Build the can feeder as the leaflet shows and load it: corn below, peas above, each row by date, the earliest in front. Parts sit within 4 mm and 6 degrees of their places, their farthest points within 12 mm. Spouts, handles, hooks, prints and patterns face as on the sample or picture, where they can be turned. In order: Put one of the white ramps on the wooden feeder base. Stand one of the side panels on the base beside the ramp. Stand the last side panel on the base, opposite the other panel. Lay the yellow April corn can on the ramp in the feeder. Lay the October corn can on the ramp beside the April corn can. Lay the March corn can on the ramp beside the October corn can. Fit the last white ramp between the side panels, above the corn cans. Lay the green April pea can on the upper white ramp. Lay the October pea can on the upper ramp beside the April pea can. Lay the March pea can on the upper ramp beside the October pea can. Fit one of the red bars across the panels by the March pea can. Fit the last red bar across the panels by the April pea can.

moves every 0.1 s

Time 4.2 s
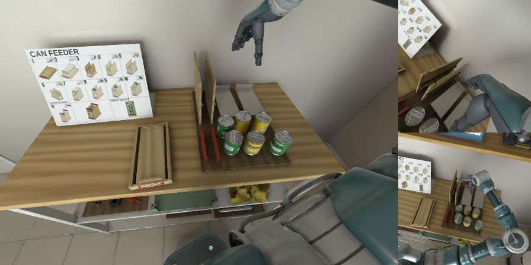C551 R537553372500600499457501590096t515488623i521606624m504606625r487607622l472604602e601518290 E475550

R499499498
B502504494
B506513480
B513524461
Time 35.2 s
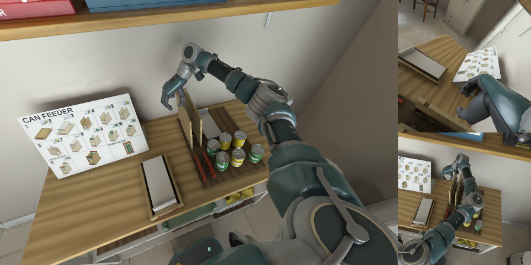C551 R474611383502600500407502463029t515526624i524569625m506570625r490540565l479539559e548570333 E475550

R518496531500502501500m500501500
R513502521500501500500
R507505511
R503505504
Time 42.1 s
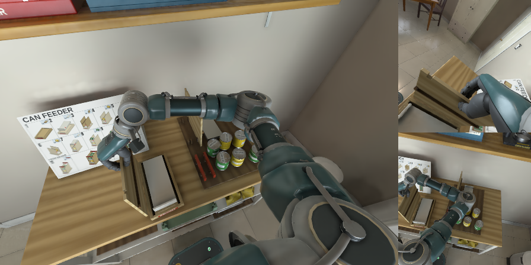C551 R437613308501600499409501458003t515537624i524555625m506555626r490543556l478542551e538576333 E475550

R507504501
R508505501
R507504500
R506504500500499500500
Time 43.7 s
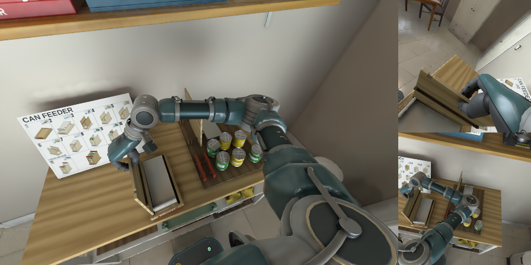C551 R441617310499600500410499457003t515537624i524555625m506555626r490543556l478542551e544578332 E475550

R500503498
R500503498
R499503498
R499503499
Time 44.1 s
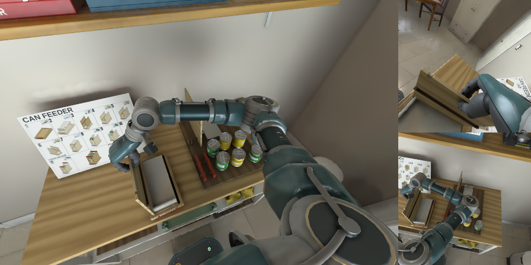C551 R441619310499600500410499457003t515537624i524555625m506555626r490543556l478542551e544579332 E475550

R499503499
hold
hold
hold
R500502498t503529487i497486494m499484492
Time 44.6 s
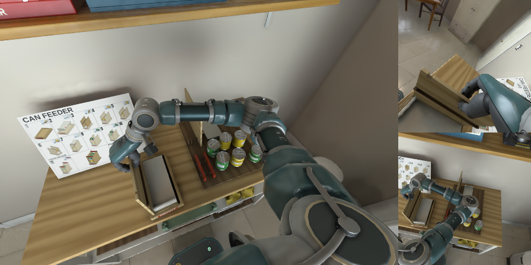C551 R441620310499600500410499457003t515537624i524555625m506555626r490543556l478542551e544579332 E475550

R499504498t504532484i497484493m498483490
R499506498t505533484m501482490
R500508499i496485493
R501511499t503533484m499483491
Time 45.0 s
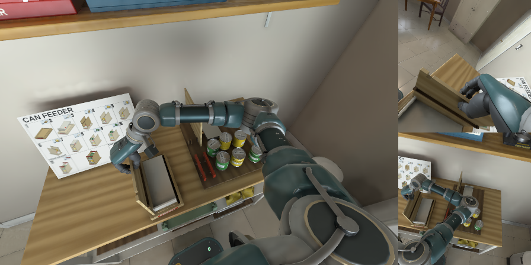C551 R441621310499600500410499457002t516537624i526554625m505554625r490543556l478542551e544580332 E475550

R501513499
R501513498e503504498
R501514498e503504498
R501515499e503505498
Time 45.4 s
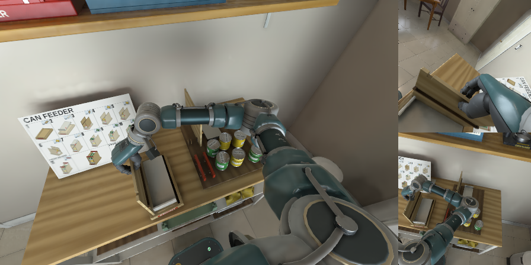C551 R441624311497600500410498457002t516537624i525554625m505554625r490543556l478542551e544581332 E475550

Re502506498
R502515499
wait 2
R500509499t501518493i497493497m500491496
R499504499t500501500i500499500m500499500
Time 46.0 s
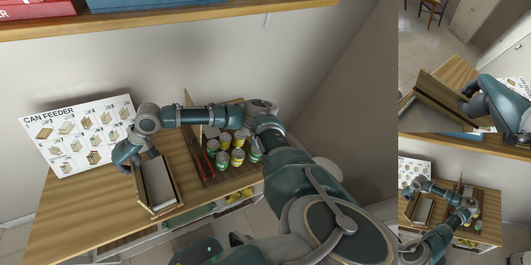C551 R440624311498600500410498457002t516537624i525554625m506554625r490543556l478542551e543581332 E475550

R499503499t500499500i500501500m500501500
R500503499500500500500t500499500i501502500m500502500
Rt500499500i500502500m500502500
R500498497t500499500i500503500m500503500
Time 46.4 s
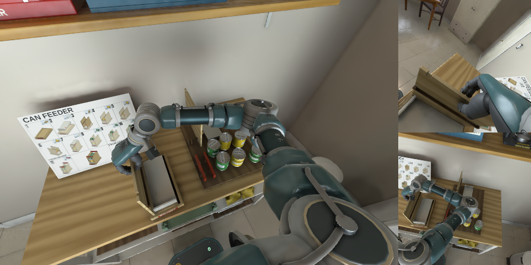C551 R441624310498600500410499457008t516534625i525557625m506556625r490543556l478542551e544582331 E475550

R499487497t500493499i500508500m500509500r500498504l501498502
R498475497501501501500t499493499i499509500m500509500r500499503l500499503
R499469500500504500500r500498507l501498506
R501467504500509498500r500500504l500499504
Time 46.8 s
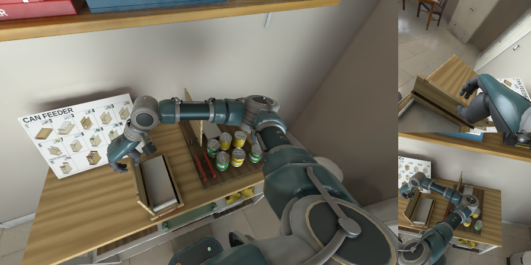C551 R441616310498600500409498459023t515527624i525565625m506565625r490541560l478540554e544578332 E475550

R504467510499516496500r500500504e503478505
R507468516498523495500m501500500r500500502l500500502e508474505
R511473524498530494500r500500502
R514479530498534494500r500500502
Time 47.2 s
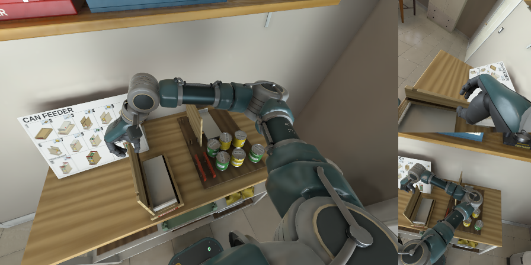C551 R444603318505600498401504491024t515527624i524566625m506566625r490541564l478540558e546568334 E475550

R517486536499536495500l501500501
R519492539499536495500r500499501
R521496541499536496500
R522498542499536497500l500500501
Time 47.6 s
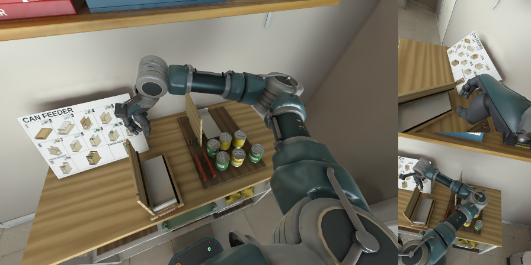C551 R452598334509599492410511542024t515527624i524566625m507566625r490541566l479540559e552563334 E475550

R523501542499536497500
R524503542500537498500e510495498
R524505542501536499500e509496498
R525506542501536499500e508500498
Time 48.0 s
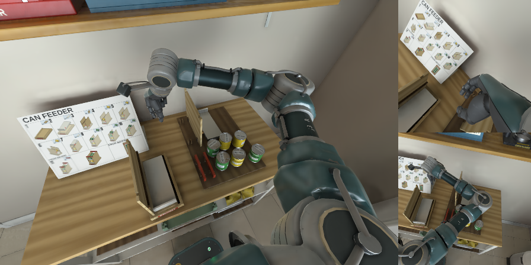C551 R461599351506599488440513579024t515527624i524566625m507566625r490540566l478539560e557561333 E475550

R526508541501536499500e504500499
R526509540502536500500
R526508539503536500500
R525507538503537499500
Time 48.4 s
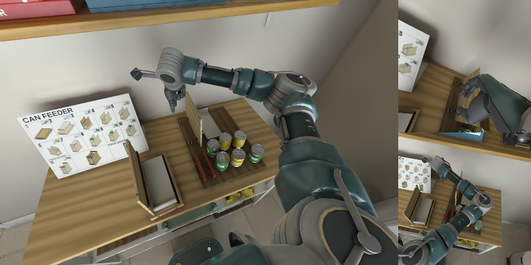C551 R472603369499599488489512599024t515527624i524566625m507566625r490540566l478539560e558562332 E475550

R524506536503537499500
R522506533502536499500
R521505529502536499500
R519506526502536498500e478499504
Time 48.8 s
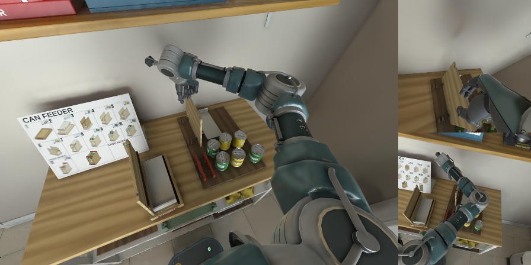C551 R484605387494600494548508587025t515527624i524566625m507566625r490540566l478539560e552563333 E475550

R515507521503536497500
R512508516502535497500
R509511510501531496500
R506511506501526496500
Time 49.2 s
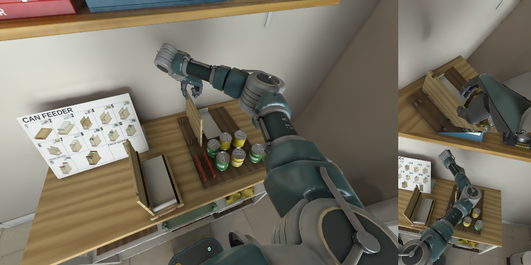C551 R490609395497600499585504553025t515527624i524566625m507566625r490540566l478539560e540564335 E475550

R503508503501518496500
R501505501501511497500
hold
R500500498500501500500
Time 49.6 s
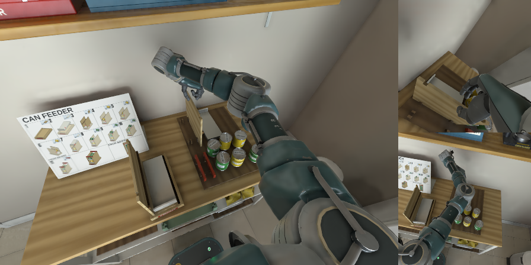C551 R491612396500600500593499536025t515527624i524566625m507566625r490540566l478539560e533565335 E475550

hold
hold
R499503499t500501501
R498507499t500503500i499499500m500498499
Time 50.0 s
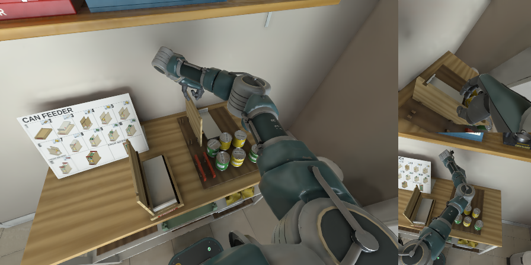C551 R491612397500600500593500536024t515527624i524566625m507566625r490540566l478539560e533565335 E475550

R498513500t500501500i499500500m499500500
R499517500500501499500
R500518499m500501500
R500516498
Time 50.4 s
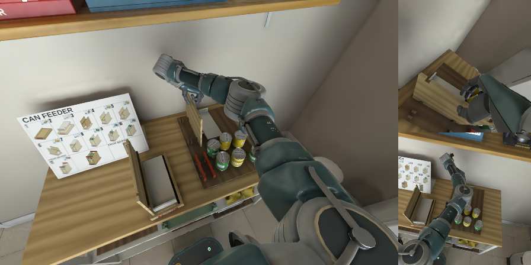C551 R491619397501600500594499535023t515528624i523566625m506566625r490540566l478539560e531568334 E475550

R500512498
R500507498
R499502498
hold
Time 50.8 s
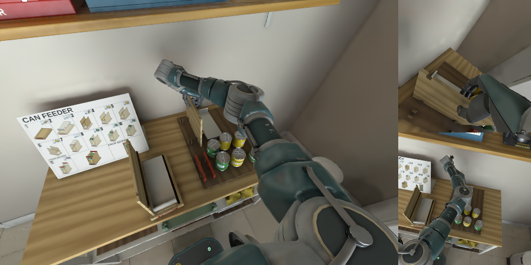C551 R491623397501600500594499535023t515528624i523566625m506566625r490540566l478539560e531570334 E475550

hold
hold
Rt500504500i500496500m500496500
hold
Rt500504500i500496500m500495500
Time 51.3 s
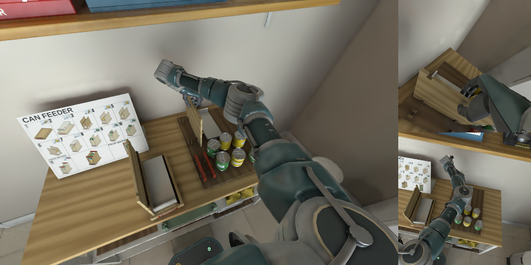C551 R491623397501600500594499535017t515531624i523563625m506562625r490540566l478539560e531570334 E475550

Rt500504500i500496500m500495500
Ri500496500m500495500
Rt500503500i500496500m500495500
Rt500504500i500496500m500495500
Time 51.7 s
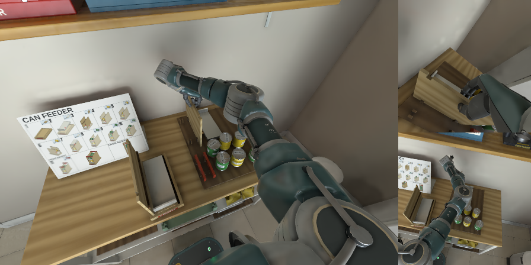C551 R491623397501600500594499535008t515535624i523558625m506557625r490540566l478539560e531570334 E475550

Ri500496500m500495500
Rt500499500i500495500m500500499
Ri500495500m500501499
Rt500505499i500499500m500497499
